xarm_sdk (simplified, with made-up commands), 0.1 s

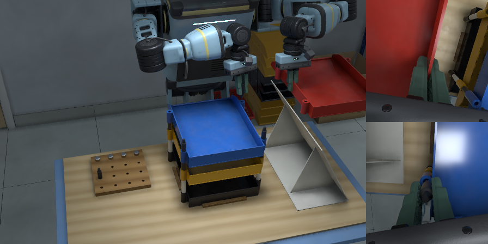R 410 30 290, 25 6 -97, 26 -97 1, 15. L 497 178 337, 26 0 -97, 0 -100 0, 3. Base. Camera 1759 -515 1240, -77 19 -60, 23 97 0
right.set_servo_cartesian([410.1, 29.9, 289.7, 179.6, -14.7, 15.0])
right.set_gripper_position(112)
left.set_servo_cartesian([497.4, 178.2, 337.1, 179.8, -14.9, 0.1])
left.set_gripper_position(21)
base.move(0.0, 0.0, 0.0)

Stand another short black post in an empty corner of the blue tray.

right.set_servo_cartesian([409.6, 33.7, 283.3, 179.9, -14.9, 14.9])
right.set_gripper_position(0)
left.set_servo_cartesian([497.0, 177.2, 338.0, 180.6, -14.9, -0.1])
left.set_gripper_position(3)
base.move(0.0, -0.1, 0.0)
